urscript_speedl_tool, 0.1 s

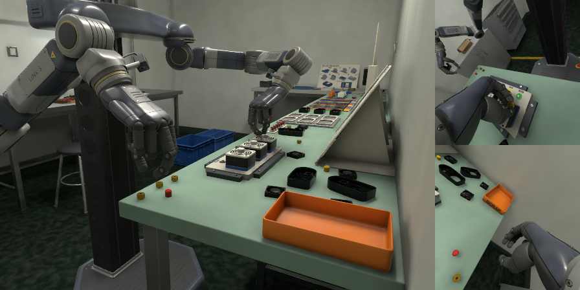R -110 167 484, 0 100 0, 88 0 -47, 23, tips 15 28 124, 24 66 126, 6 66 125, -10 40 66, -22 39 59. L 135 199 919, 0 100 0, 90 0 43, 7, tips 15 -36 124, 24 -59 125, 6 -57 125, -10 -42 56, -22 -42 51. Base. Camera 267, 0 26 97, 100 0 0

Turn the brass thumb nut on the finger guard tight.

speedl(in_tool([0.000, 0.000, 0.000, 0.00, 0.00, 0.00]), a=5) # right
rq_move(193) # right
set_thumb([0.000, 0.000, 0.000]) # right
set_index([0.000, 0.000, 0.000]) # right
set_middle([0.000, 0.000, 0.000]) # right
set_ring([0.000, 0.000, 0.000]) # right
set_little([0.000, 0.000, 0.000]) # right
speedl(in_tool([0.000, 0.000, 0.000, 0.00, -0.01, 2.10]), a=5) # left
rq_move(255) # left
set_thumb([0.000, 0.000, 0.000]) # left
set_index([0.000, 0.000, 0.000]) # left
set_middle([0.000, 0.000, 0.000]) # left
set_ring([0.000, 0.000, 0.000]) # left
set_little([0.000, 0.000, 0.000]) # left
set_base([0.000, 0.000, 0.00])
